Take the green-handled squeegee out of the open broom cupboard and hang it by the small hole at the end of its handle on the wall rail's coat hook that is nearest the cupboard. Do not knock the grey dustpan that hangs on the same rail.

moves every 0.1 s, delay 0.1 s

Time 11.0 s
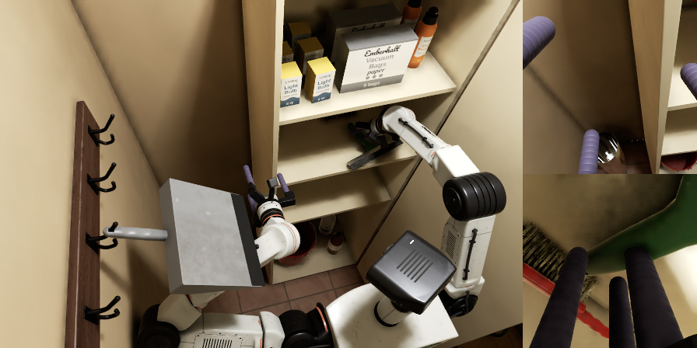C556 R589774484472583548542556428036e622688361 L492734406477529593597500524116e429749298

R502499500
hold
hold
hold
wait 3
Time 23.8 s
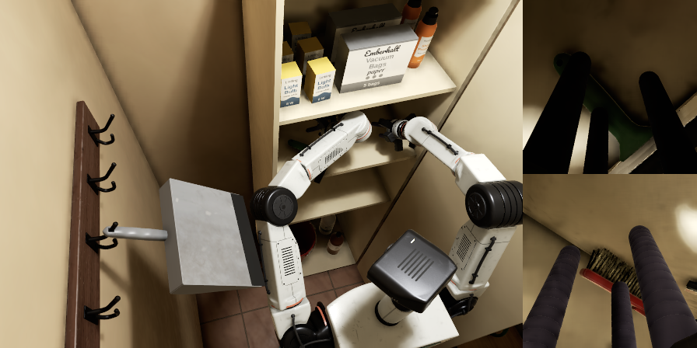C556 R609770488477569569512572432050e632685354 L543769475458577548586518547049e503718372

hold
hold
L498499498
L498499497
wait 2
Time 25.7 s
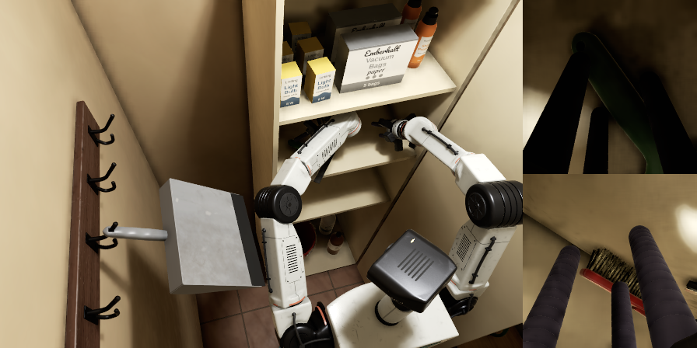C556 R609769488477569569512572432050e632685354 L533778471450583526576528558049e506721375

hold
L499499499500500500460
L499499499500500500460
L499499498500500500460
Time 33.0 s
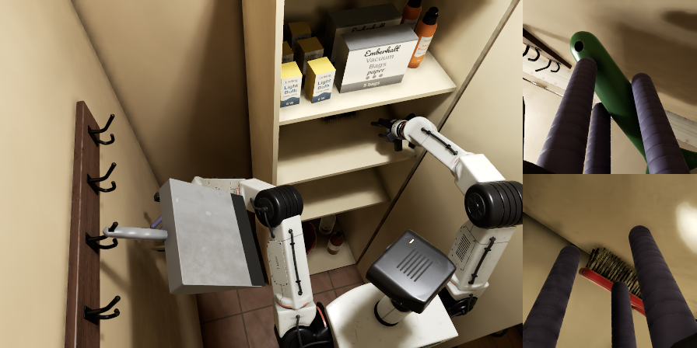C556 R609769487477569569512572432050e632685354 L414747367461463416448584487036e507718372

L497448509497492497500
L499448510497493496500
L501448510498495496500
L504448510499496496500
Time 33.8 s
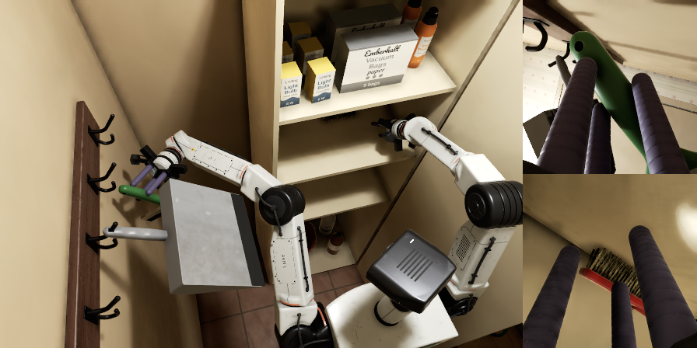C556 R609769488477569569512572432050e632685354 L414702377473465411463590476036e510719374

L513451511504504496500
L514453511506507496500
L514457510508510496500
L514461509510512497500
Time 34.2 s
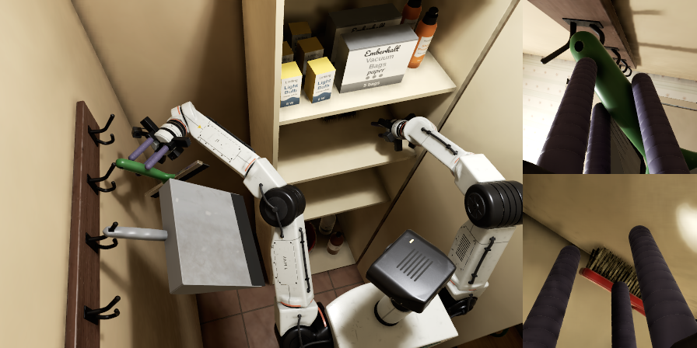C556 R609769488477569569512572432050e632685354 L419681383465473410468593484036e510716371

L513468508511513498500
L511474506512513499500
L509479505513513500500
L508482504513513500500
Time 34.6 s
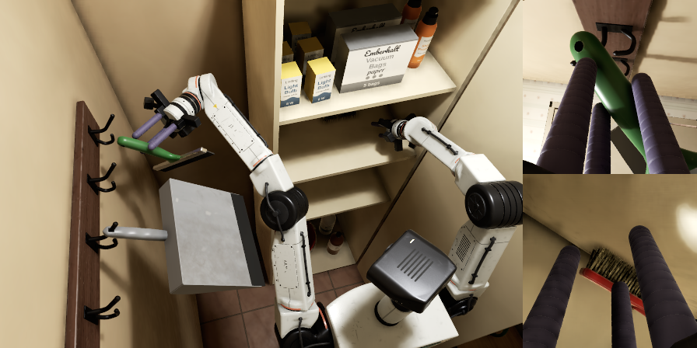C556 R609769488477569569512572432050e632685354 L425666387448489415470595506036e511710366

L507485504513512500500
L507486503513512501500
L505488503513511501500
L504489503514511501500
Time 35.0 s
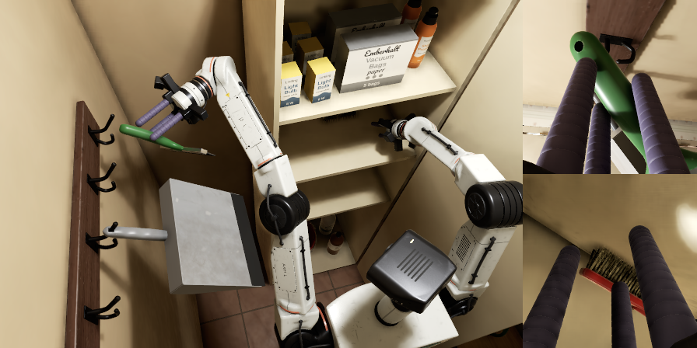C556 R609769488477569569512572432050e632685354 L428660390433505426473591531036e511705361

L502491502515511502500
L502491502515510502500
L501491502515510502500
L499492502515509502500
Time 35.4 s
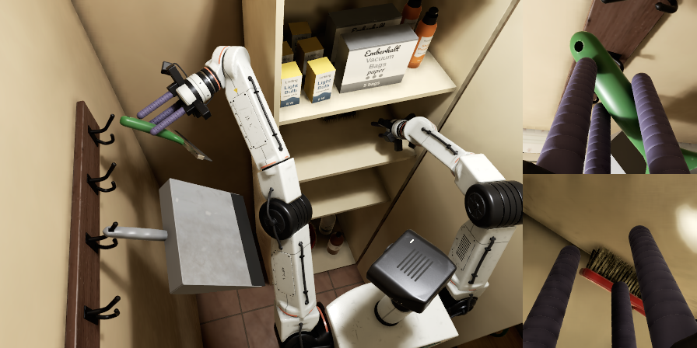C556 R609769488477569569512572432050e632685354 L429656392423517438477582552036e510702357

L499492502515509503500
L497492502516508503500
L496492501516508503500
L494493501516507503500
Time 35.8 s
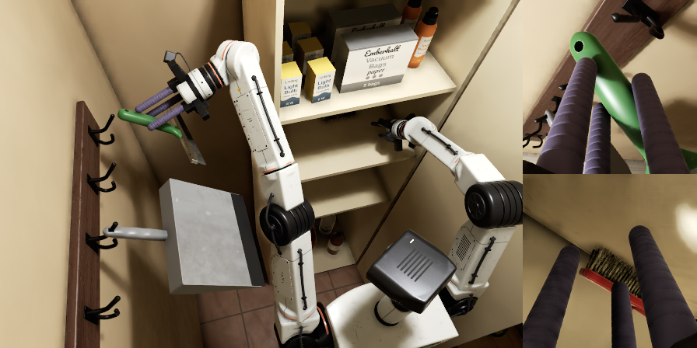C556 R609769488477569569512572432050e632685354 L428652394414527457483565574036e511697351

L495493501514506503500e503493490
L495493501512505503500e503495492
L496495501510504503500e500497493
L497496500507502502500e498499496
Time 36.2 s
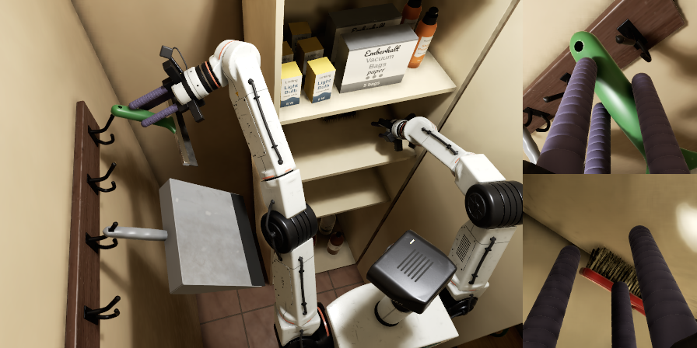C556 R609769487477569569512572432050e632685354 L425649395410531471488546588036e512693345

L499498499503501501500e498500500
L500499498
hold
hold
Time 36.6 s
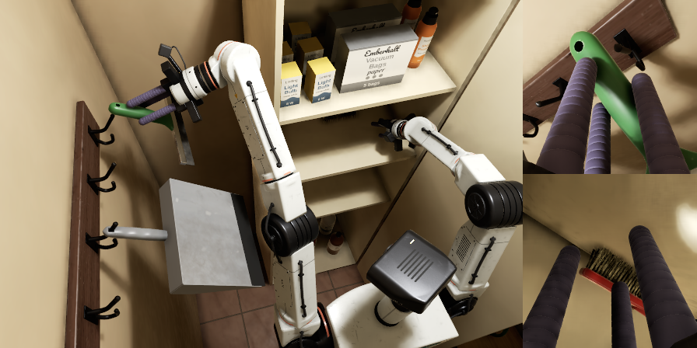C556 R609769488477569569512572432050e632685354 L424648396408531475489541591036e512692343

hold
hold
L501500497
L501500496
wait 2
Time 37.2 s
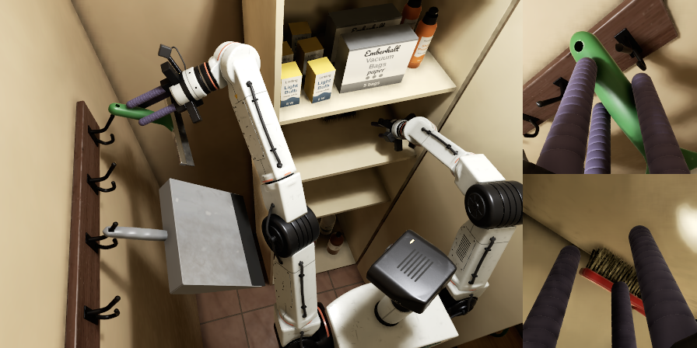C556 R609769488477569569512572432050e632685354 L424648396408531475489541591036e512692342

hold
hold
L500501498
L499502498500501499500
L499503499
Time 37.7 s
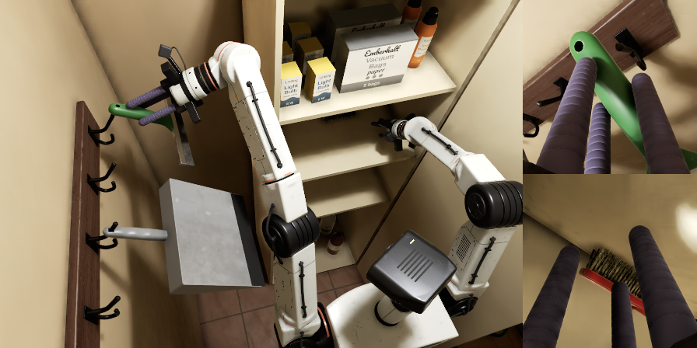C556 R609769488477569569512572432050e632685354 L424648396408531475489541591036e513692342

L498504500500501499500
L498504501499502499500
L499504502499502499500
L499504502499502498500
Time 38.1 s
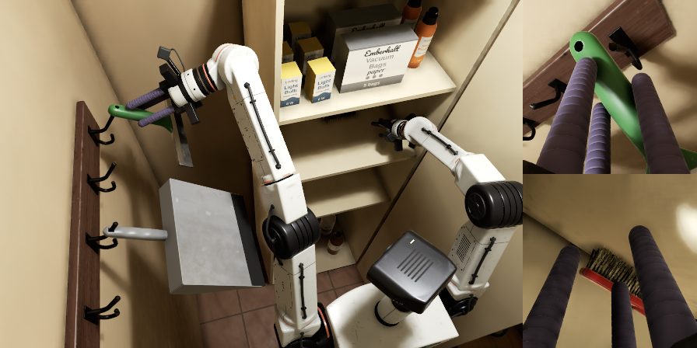C556 R609769488477569569512572432050e632685354 L423650396408533476491542591036e513691341

L499503501499502498500
L499503501499502499500
L499504500499502499500
L499504499
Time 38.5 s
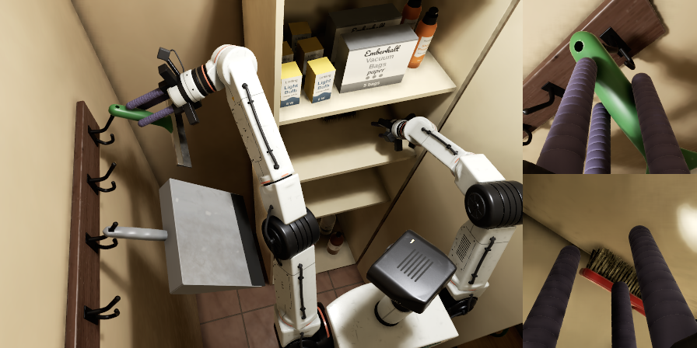C556 R609769488477569569512572432050e632685354 L422652398408534478495544590036e512691341

L498504499500501499500
L497504499
L497504498
L497504497
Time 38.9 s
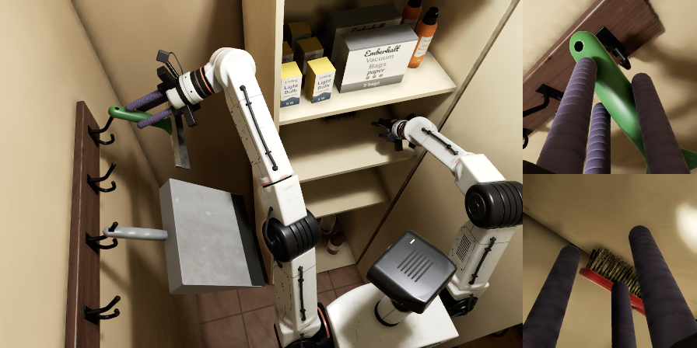C556 R609769487477569569512572432050e632685354 L421654399409535480497544590036e512690339

L498503497
L498503497
L498503497
L497503497
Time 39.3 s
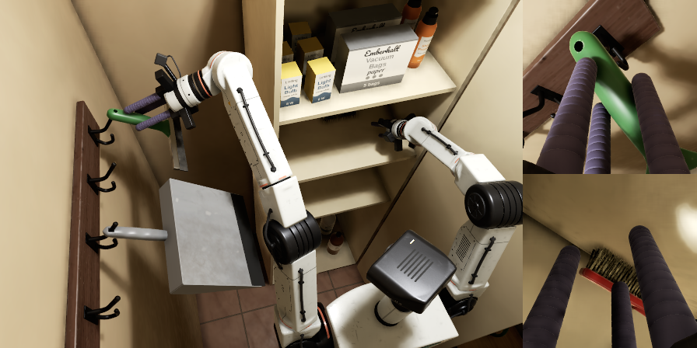C556 R609769488477569569512572432050e632685354 L420656398408535480497544590036e513689337

L497503497
L498503497
L498504496
L497504496
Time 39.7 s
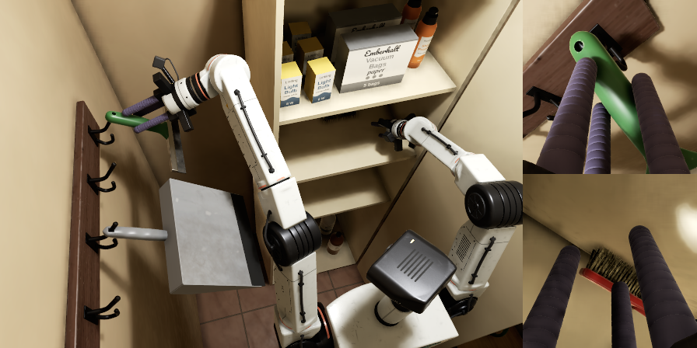C556 R609769488477569569512572432050e632685354 L418658398409535480497544590036e513689336

L498503496
L498503497
L498503497
L497503496
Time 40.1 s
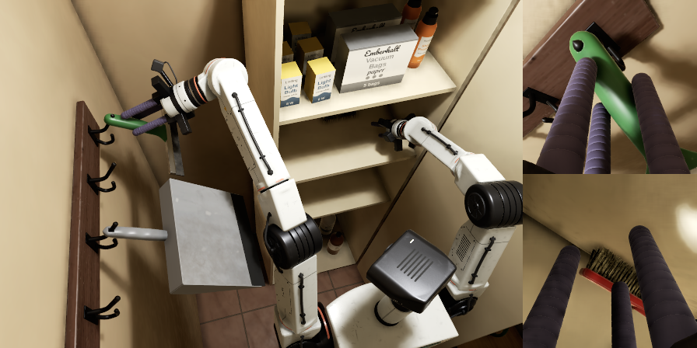C556 R609769488477569569512572432050e632685354 L417660398408535480497544590036e513688334

L497503496
L497503496
L498503496
L498503496
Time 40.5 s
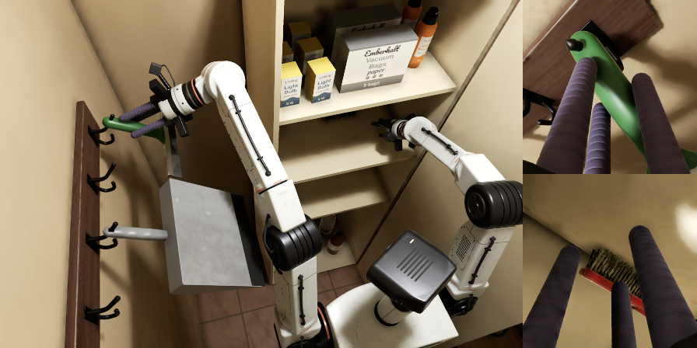C556 R609769488477569569512572432050e632685354 L416661397409535480497544590036e513687333

L498503496
L497504496
L497503496
L498503497
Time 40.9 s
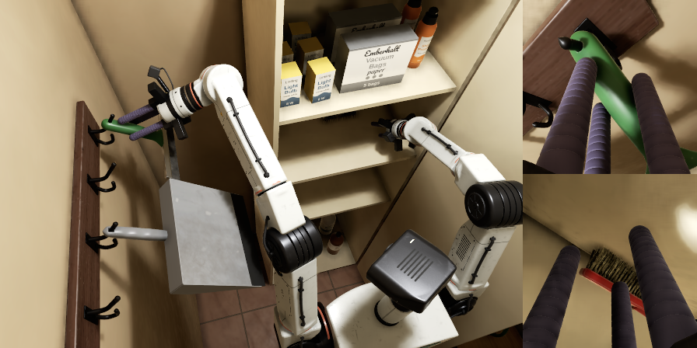C556 R609769488477569569512572432050e632685354 L414663397408535480497544590036e513687331

L498502497
L498502497
hold
hold
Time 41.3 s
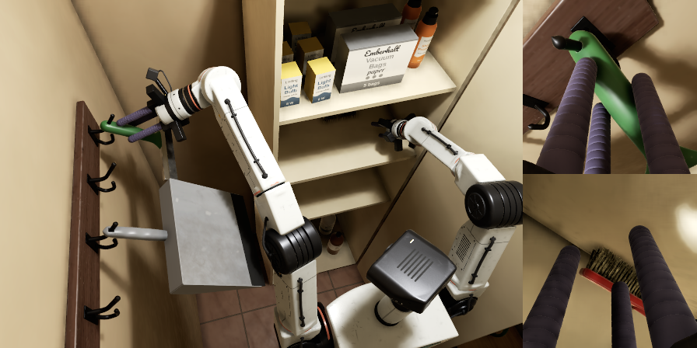C556 R609769488477569569512572432050e632685354 L413665397408535480497544590036e512687331

hold
L501500497500500500513
hold
hold
L501499498
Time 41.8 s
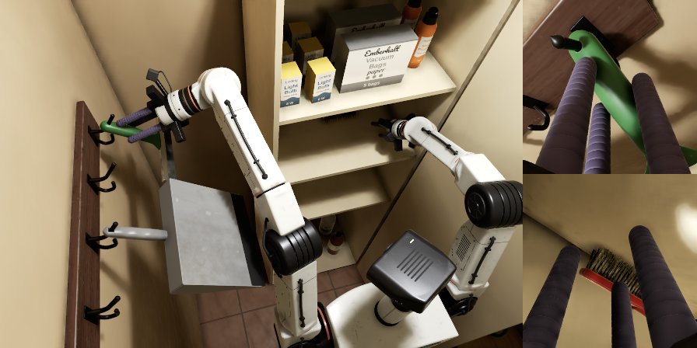C556 R609769488477569569512572432050e632685354 L413665397408534480497545589037e512687330

L503498500
L508496501
L515492500
L521488497
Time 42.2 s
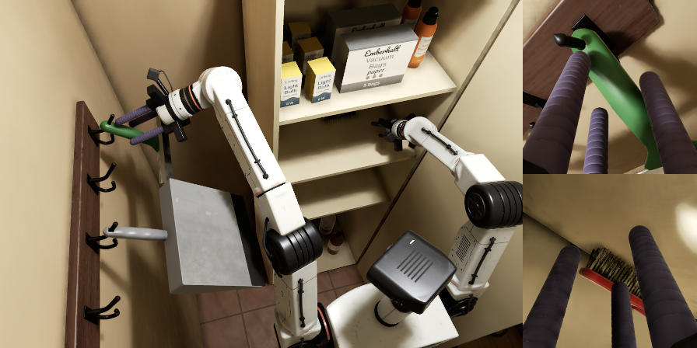C556 R609769487477569569512572432050e632685354 L414664396408535480497544590050e513687331

L525484493
L527482488
L527481485
L526481484e515500501
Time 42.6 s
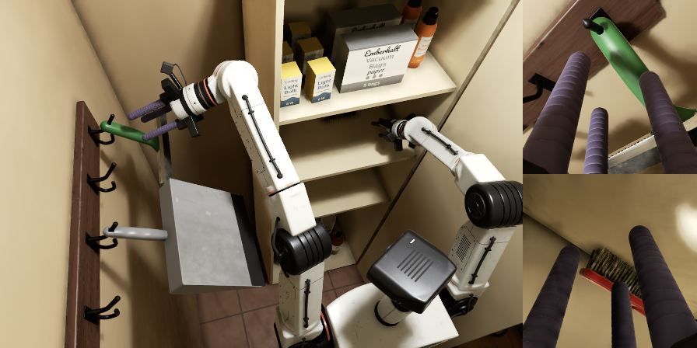C556 R609769488477569569512572432050e632685354 L423659395408535480497544590050e518686330

L524481484e514501502
L523482485e511500500
L521484486500499500540
L519486486500499499540
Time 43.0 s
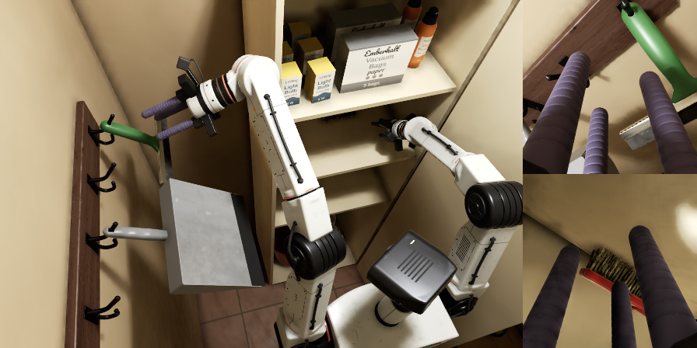C556 R609769488477569569512572432050e632685354 L434651389408535480497544590050e525686328

L514490489500500499540
L506495494500500500540
L500499498500500500540
L498500499500500500527
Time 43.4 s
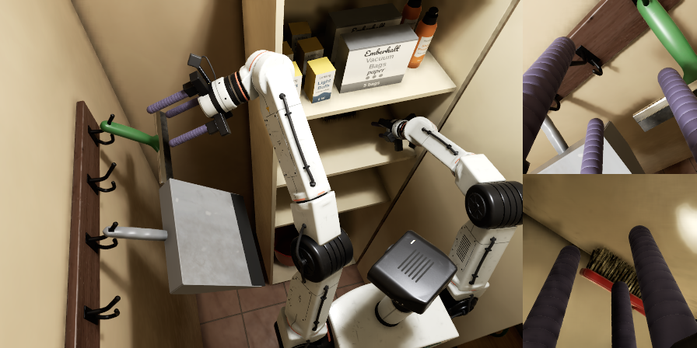C556 R609769487477569569512572432050e632685354 L442646385409535480497544590089e528686327

hold
hold
hold
hold
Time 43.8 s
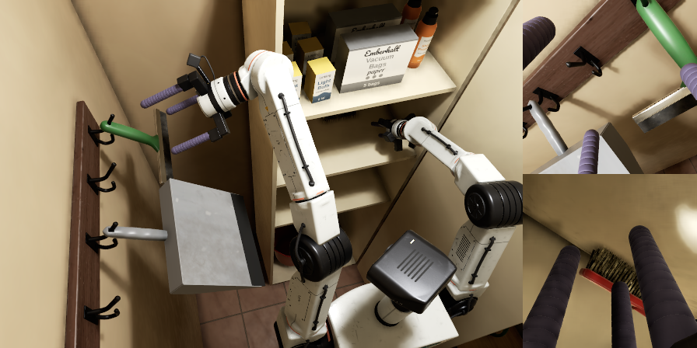C556 R609769488477569569512572432050e632685354 L441646385409535480497545589116e528686327

hold
hold
hold
hold
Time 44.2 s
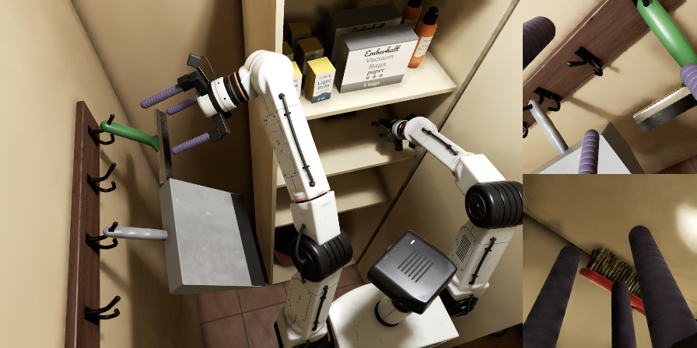C556 R609769488477569569512572432050e632685354 L441646385409535480497544590116e528686327

hold
hold
hold
hold
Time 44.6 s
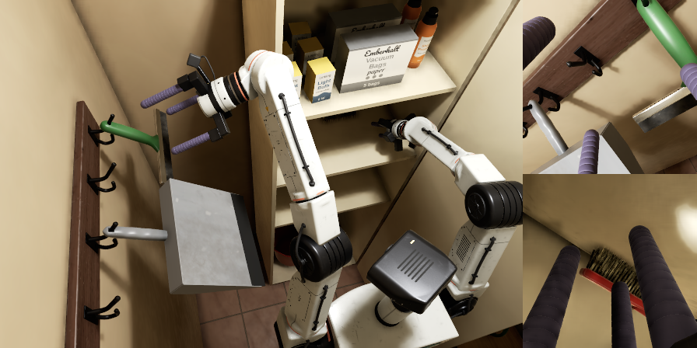C556 R609769488477569569512572432050e632685354 L441646385409535480497545590116e528686327

done
